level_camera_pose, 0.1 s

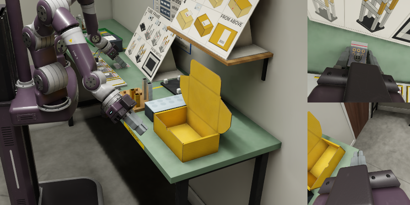R -36 693 1083, 70 60 -38, -48 1 -88, 4. L -172 837 1982, 57 77 27, 43 0 -90, 54. Base. Camera 1658, 0 48 88, 100 0 0
R491673521570560462452501412004 L457709746557577527543500410054 B500500500

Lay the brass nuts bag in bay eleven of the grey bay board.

R491673521570560462452501412007 L457709746557577528543500410050
